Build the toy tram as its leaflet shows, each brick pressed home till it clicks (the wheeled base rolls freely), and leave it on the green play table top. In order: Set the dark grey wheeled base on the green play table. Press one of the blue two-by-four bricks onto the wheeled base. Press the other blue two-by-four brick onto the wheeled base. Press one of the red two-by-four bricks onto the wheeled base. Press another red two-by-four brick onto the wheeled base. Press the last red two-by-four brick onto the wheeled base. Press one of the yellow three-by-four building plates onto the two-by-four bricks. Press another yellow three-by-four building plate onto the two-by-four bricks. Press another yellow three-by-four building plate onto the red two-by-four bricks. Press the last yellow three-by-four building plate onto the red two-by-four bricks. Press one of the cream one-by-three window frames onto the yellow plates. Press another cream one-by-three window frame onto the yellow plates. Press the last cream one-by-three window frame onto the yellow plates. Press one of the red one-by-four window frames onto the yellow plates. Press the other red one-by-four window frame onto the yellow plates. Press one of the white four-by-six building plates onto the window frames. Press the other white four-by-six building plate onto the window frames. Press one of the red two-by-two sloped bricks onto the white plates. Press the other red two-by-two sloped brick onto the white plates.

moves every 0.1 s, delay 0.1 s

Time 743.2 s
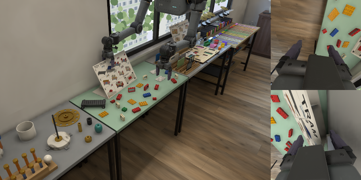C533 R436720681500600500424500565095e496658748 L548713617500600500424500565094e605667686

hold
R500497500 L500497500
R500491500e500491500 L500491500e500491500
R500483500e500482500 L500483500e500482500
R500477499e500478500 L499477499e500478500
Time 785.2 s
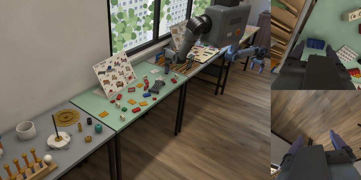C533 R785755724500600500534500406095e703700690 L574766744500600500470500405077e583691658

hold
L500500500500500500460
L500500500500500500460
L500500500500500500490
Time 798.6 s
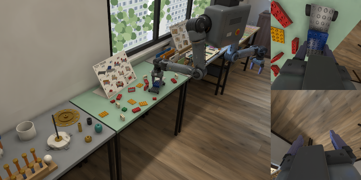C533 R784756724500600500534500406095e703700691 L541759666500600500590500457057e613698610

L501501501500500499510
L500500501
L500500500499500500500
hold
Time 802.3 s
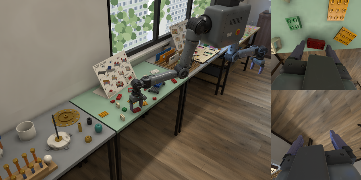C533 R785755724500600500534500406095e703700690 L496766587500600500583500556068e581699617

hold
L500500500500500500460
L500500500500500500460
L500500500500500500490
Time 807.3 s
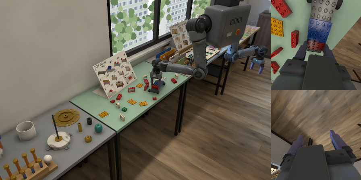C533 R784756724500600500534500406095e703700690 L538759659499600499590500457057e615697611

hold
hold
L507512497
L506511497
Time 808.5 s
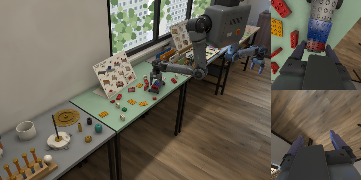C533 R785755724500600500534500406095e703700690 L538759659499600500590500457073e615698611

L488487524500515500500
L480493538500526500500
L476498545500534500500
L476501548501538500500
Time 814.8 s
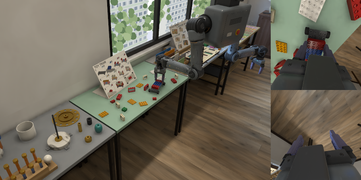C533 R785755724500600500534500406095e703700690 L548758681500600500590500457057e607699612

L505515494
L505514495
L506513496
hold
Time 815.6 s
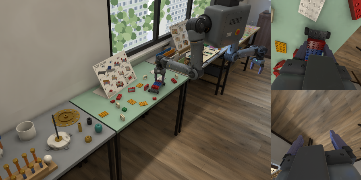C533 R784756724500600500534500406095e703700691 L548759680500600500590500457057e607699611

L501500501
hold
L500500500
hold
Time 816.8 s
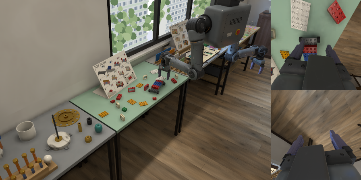C533 R785755724500600500534500406095e703700690 L561754687499600500576500435077e607699610

L548504523500534500500
L544504522500529499500
L532502516500519499500
L520501510500510499500
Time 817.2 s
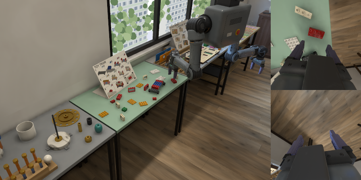C533 R785755724500600500534500406095e703700690 L581755697500600500538500408077e603699610

L509501505500504499500
L503501502
L501500501501501500500
hold
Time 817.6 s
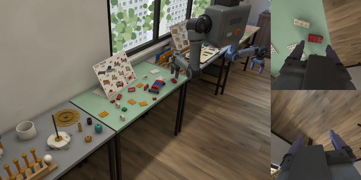C533 R785755724500600500534500406095e703700690 L585755699500600500533500406077e603699612

L500500500500500500500
hold
L500502500
L500508500
L500515501
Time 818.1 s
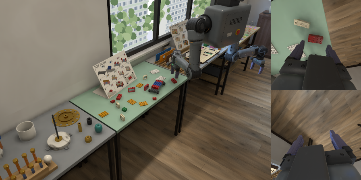C533 R785755724500600500534500406095e703700690 L585756699500600500532500405077e603699612

L500520502
L500522501500500500488
L500517500
L500510500
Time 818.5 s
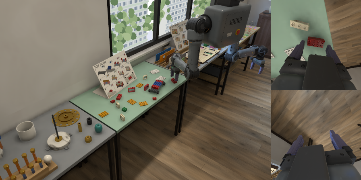C533 R785755724500600500534500406095e703700690 L585764700500600500532500405077e599700612

L500505500
hold
hold
L500500500500500500460
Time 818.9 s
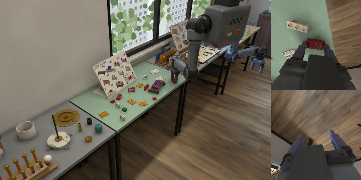C533 R785755724500600500534500406095e703700690 L585767699500600500532500405065e597700612

L500500500500500500460
L500500500500500500490
L500500500500500500490
L500500500500500500490
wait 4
L499490500500499500500
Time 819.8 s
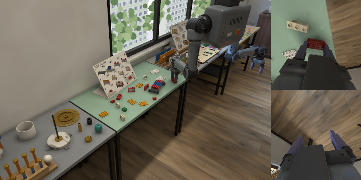C533 R785755724500600500534500406095e703700690 L585767699500600500532500405057e597700612

L495480498500497500500
L481474494500488500500
L466473489500478500500
L457478486499470500500e509500500
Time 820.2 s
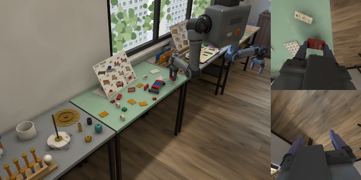C533 R785755724500600500534500406095e703700690 L579758698500600500545500411057e602699611

L453484486499465500500
L453488486500464501500
L457493486500468501500
L468502490500479501500
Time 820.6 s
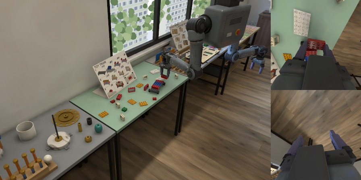C533 R785755724500600500534500406095e703700690 L559751691500600500583500444057e605700613

L482510495500490500500
L493512498
L498510499
L500507500
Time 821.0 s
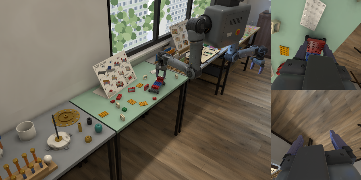C533 R785755724500600500534500406095e703700690 L552755689501600500590500457057e604700615

L500505500
hold
L500501500
hold
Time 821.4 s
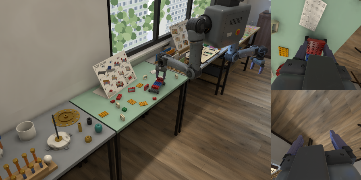C533 R785755724500600500534500406095e703700690 L552757689500600500590500457057e604700614

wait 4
L500501499
hold
L500501498
L499501498
L499502499
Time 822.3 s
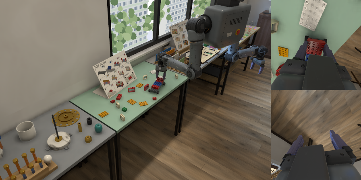C533 R785755724500600500534500406095e703700690 L552757688500600500590500457057e604700614

L500502500
L500502500
L500503499
L501505498
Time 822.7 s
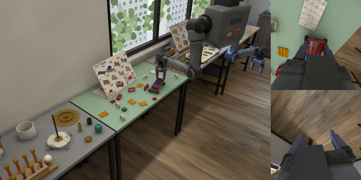C533 R785755724500600500534500406095e703700690 L552758688500600500590500457057e604700614

L502508497
L504512496499500499500
L505516494
hold
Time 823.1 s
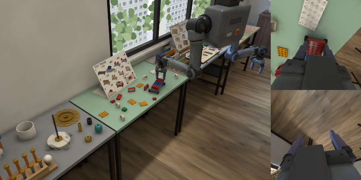C533 R784756724500600500534500406095e703700690 L552759688500600501590500457057e604700613

hold
hold
L503507499499500499500
L502502501499500500510
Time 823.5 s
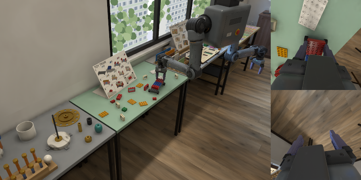C533 R784756724500600500534500406095e703700690 L552759687500600501590500457057e604700613

L501500501
L500500500500500499500
L500500500
hold
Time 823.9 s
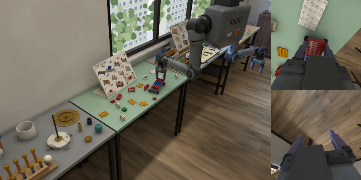C533 R785755724500600500534500406095e703700690 L552759688500600500590500457067e604700614

hold
L500499500500500500510
L497492498500499501500
L491484494500496501500
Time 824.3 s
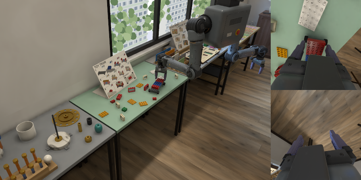C533 R785755724500600500534500406095e703700690 L552759688501600500590500457077e604700614

L476486485499490500500
L461492477499484500500
L453497473500479500500
L450500470500475500500
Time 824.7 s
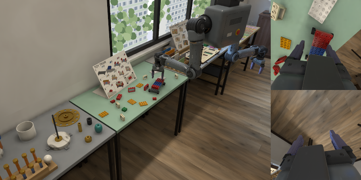C533 R785755724500600500534500406095e703700690 L542753682500600500596500471077e604700616

L450502469500472500500
L449502470500469500500
L449501470500468501500
L449501469499468501500
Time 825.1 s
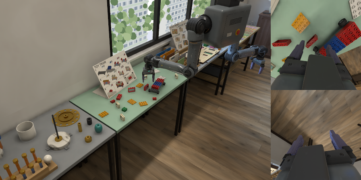C533 R785755724500600500534500406095e703700690 L520754668501600500599499513077e597700622

L449501469499467500500
L449501470500467500500
L449501470500468501500
L449501469499469501500
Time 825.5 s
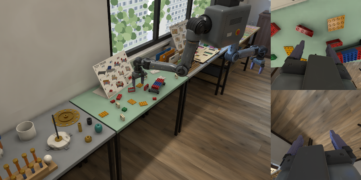C533 R785755724500600500534500406095e703700690 L497754654501600501581499559077e583699626

L449501469499471500500
L450501470500473500500
L453501472500477501500
L458501475499481501500
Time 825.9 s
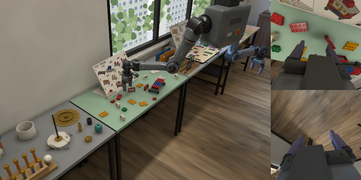C533 R785755724500600500534500406095e703700690 L475755640501600501546499589077e563693629

L469501481499487500500
L481500488500493501500
L492500495500497501500
L498501499
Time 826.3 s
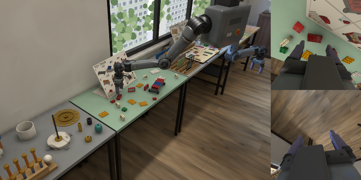C533 R784755724500600500534500406095e703700690 L461755632500600500526500596077e549686629

hold
hold
hold
hold
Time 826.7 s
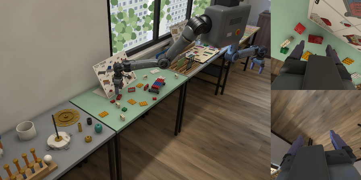C533 R785755724500600500534500406095e703700690 L460755631500600500526500597077e548685629

L500508499
L499516499
L499520499
L500521500500500500488
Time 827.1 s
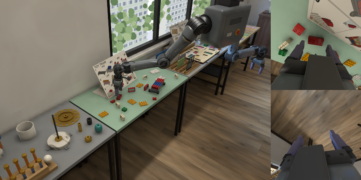C533 R785755724500600500534500406095e703700690 L460760631500600500526500597077e548684629

L500517500
L500510500
L500505499
hold
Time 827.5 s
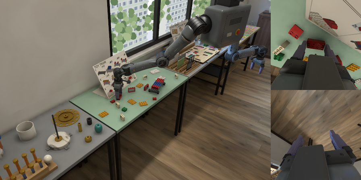C533 R785755724500600500534500406095e703700690 L460767631500600500526500597065e545682629

hold
L499499500500500500460
L500500501500500500460
L500500500500500500490
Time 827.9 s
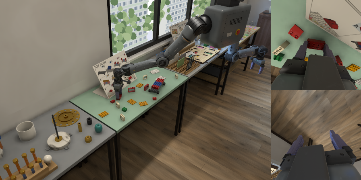C533 R785755724500600500534500406095e703700690 L460767631500600500526500597057e545682629

L500500500500500500490
L500500500500500500490
hold
L500500500
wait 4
L502489500500501500500
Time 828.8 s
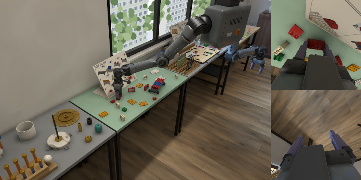C533 R785755724500600500534500406095e703700690 L460767631500600500526500597057e545682629

L507478502500504500500
L523475506500512500500e532521498
L541476511500521500500e546527494
L553482514500530499500
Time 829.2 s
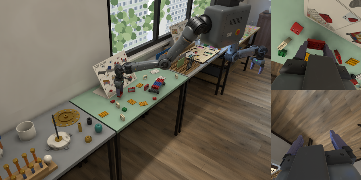C533 R784755724500600500534500406095e703700690 L464759632500600500534500594057e553688629

L557488514500537499500
L556492514500541499500
L554496514500541499500
L553497514500541499500
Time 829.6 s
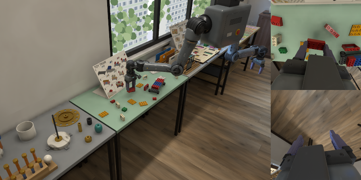C533 R785755724500600500534500406095e703700690 L488752638500600500577500564057e577698624

L553497514500542500500
L554497513500542500500
L555497514500540499500
L554498514500536499500e545496489
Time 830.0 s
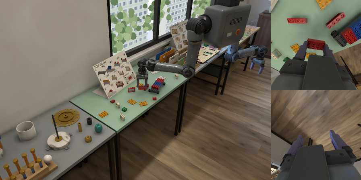C533 R785755724500600500534500406095e703700690 L511751645499600499600501505057e599700621

L550500513500531499500e540494486
L537507509501520499500
L521513506501510500500
L508513503500504500500
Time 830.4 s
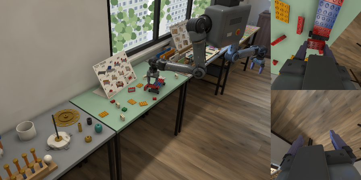C533 R785755724500600500534500406095e703700690 L532751650500600500592500461057e616698616

L502510500
L499507500
L500505501
hold
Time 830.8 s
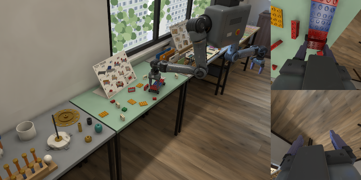C533 R785755724500600500534500406095e703700690 L534756651500600500590500457057e617698614

hold
L499500499
hold
hold
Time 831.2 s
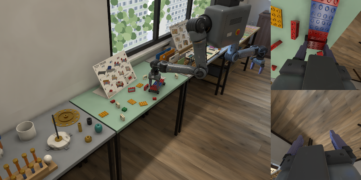C533 R785755724500600500534500406095e703700690 L534756651500600500590500457057e617698614

hold
hold
L501501501
L501501502
L502501502
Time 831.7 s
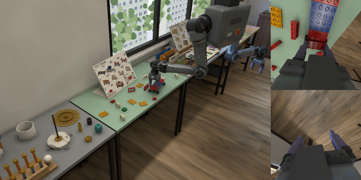C533 R785755724500600500534500406095e703700690 L535757651500600500590500457057e617698614

hold
L501501501
L500503501
L500503501
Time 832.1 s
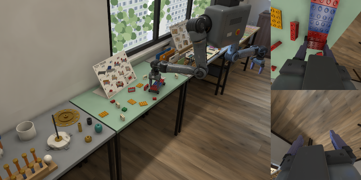C533 R785755724500600500534500406095e703700690 L535757652500600500590500457057e617697614

L500503500
L501505499
L503508498
L505512498500500499500
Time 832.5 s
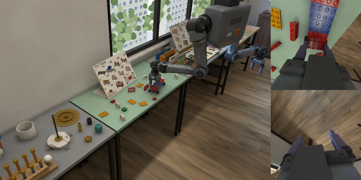C533 R785755724500600500534500406095e703700690 L535758652500600500590500457057e617697614

L507515498
L507514498
L507513497499500499500
hold
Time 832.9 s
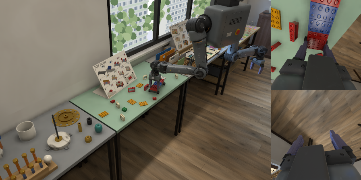C533 R784756724500600500534500406095e703700691 L535759652500600500590500457057e617697613

hold
hold
hold
L504507499
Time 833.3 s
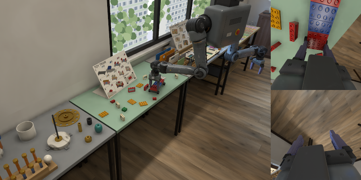C533 R784756724500600500534500406095e703700691 L535759652499600500590500457057e617697613

L501502500500500499510
L500501500
L500500500
hold
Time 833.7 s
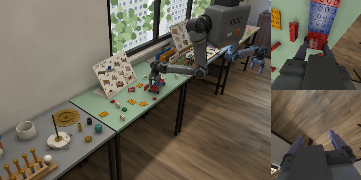C533 R785755724500600500534500406095e703700690 L535759652500600500590500457057e617698614

hold
hold
L499499499500500500510
L497491495500498500500
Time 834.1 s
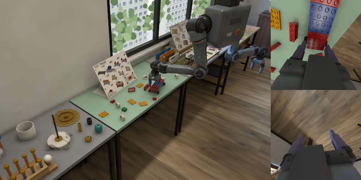C533 R785755724500600500534500406095e703700690 L535759652500600500590500457073e617698614

L493485488500495500500
L483489472500487500500
L473497456500478500500
L468502447500471500500
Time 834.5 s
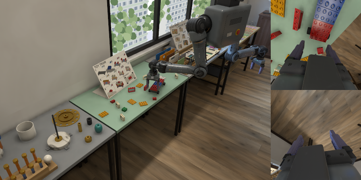C533 R785755724500600500534500406095e703700690 L530754643500600500596500471077e617698617

L467505445499467500500
L467506446499468500500
L470505450499473501500
L477503463499481501500
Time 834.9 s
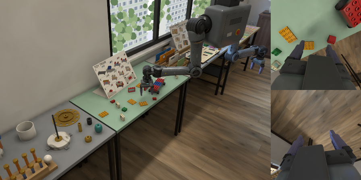C533 R785755724500600500534500406095e703700690 L516756619500600500598499517077e608700623

L485502477500489500500
L493502488500495500500
hold
L500500499
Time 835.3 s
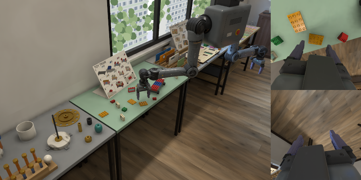C533 R785755724500600500534500406095e703700690 L510757610500600501595500532077e600700623

hold
hold
hold
L500509500
L500518500
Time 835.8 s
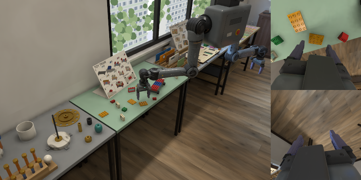C533 R785755724500600500534500406095e703700690 L510758610500600500595500532077e600700622

L501524500
L500524500500500500488
L500519500
L500512500
